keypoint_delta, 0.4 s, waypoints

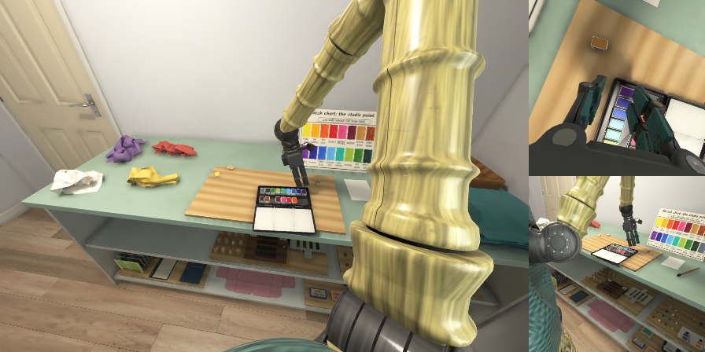R 155 493 658, 33 94 -1, -2 0 -100, 45. Base. Head -40 36. Camera 572, 0 59 81, 100 0 0

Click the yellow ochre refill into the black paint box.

R603513551499498505504499505 B500500500
